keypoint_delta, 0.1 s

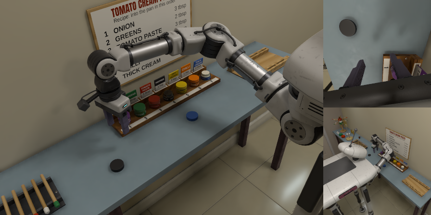R -186 581 633, 0 100 0, -78 0 63, 58. Base. Camera 1379, -5 63 77, 100 8 0

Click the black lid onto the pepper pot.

R498503448508499508494501488 B500500500
